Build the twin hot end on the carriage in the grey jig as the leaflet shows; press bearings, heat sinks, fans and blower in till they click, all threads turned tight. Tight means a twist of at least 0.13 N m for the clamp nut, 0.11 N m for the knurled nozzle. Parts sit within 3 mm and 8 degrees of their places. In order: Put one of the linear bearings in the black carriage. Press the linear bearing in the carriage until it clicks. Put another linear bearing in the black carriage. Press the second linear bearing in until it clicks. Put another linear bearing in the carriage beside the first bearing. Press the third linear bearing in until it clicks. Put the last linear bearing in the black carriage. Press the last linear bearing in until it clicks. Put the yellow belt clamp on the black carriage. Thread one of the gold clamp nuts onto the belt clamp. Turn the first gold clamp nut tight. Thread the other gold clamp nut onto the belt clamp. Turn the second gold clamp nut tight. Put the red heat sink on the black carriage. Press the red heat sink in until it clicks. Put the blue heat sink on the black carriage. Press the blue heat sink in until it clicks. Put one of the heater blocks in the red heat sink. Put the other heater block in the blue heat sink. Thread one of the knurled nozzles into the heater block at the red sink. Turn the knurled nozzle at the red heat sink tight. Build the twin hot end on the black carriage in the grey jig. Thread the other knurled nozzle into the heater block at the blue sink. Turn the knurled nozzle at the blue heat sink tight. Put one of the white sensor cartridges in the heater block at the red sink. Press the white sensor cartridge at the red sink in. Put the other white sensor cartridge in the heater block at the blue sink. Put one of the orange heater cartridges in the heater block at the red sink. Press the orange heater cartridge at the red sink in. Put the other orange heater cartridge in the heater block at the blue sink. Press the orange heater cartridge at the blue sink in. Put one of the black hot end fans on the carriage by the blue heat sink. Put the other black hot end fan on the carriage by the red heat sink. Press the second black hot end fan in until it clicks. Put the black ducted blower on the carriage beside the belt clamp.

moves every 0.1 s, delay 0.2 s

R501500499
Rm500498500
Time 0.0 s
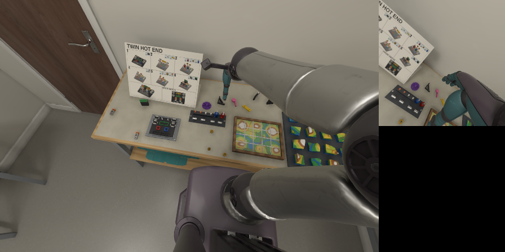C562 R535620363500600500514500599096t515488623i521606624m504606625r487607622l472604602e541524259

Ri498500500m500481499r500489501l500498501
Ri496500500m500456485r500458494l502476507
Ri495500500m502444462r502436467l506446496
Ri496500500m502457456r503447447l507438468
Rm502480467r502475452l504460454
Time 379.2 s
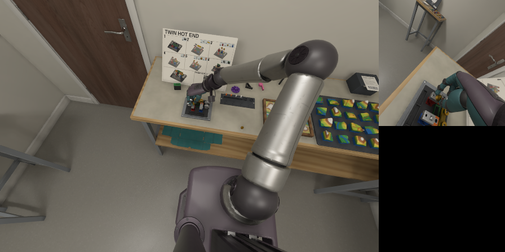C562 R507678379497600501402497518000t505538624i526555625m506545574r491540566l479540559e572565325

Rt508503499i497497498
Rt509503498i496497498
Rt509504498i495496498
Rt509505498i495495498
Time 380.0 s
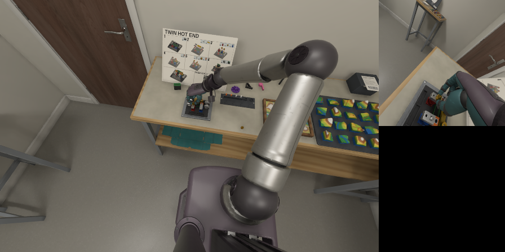C562 R506678379497600501402497518004t513533624i516559625m506545574r491540566l479540559e572565325

Rt502495500i499505500
hold
Rt500497500
Rt499499500i500502500
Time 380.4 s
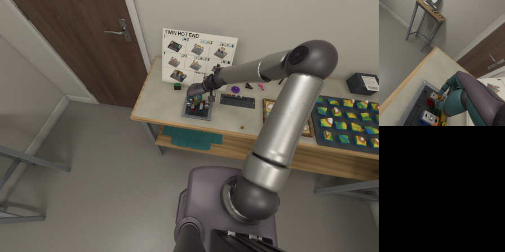C562 R506678379497600501402497518006t516532624i516561625m506545574r491540566l479540559e572565325

Ri501501500
Rt500501500i500500501
Rt499500500i499500500m500499500
Ri499501500m500498500
hold
R500499499500497500500i500501500e497501502
R500499499500490500500e496504504
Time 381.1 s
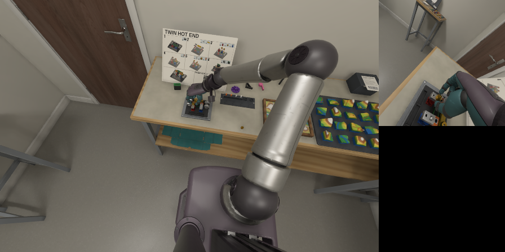C562 R506678379497600501402497518010t515529624i515564625m506544575r491540566l479540559e572565325

R501499499500483500500
R501500499500480500500
R501499499500480500500
R501499499500480500500
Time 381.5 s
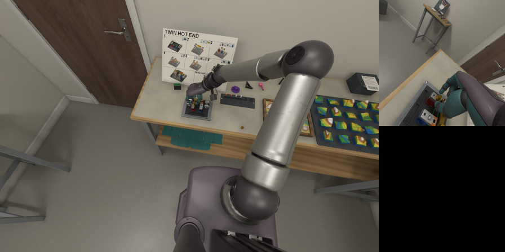C562 R506677379497600500400497505010t515529624i515564625m506543575r491540566l479540559e571566326

R501499499500479500500
R501499499500479500500
R500499499500480500500
R500499499500480500500
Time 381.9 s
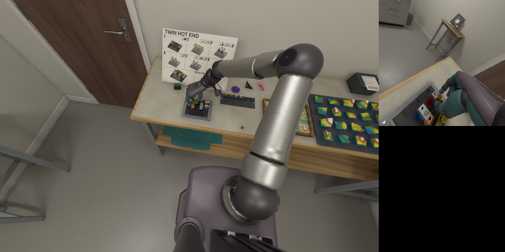C562 R507677379497600499402497479010t515529624i515564625m506543575r491540566l479540559e570570329

R500499499500480500500
R501499499500480500500
R500499499500483500500
hold
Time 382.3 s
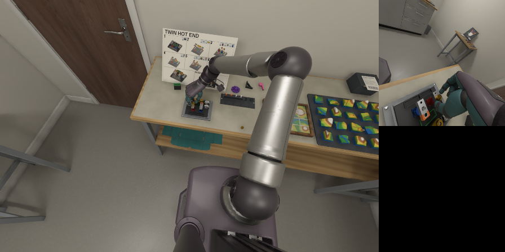C562 R507677379497600499410497456010t515529624i515564625m506543575r491540566l479540559e567575333

R501499499
hold
hold
hold
Rt500505500i500495500
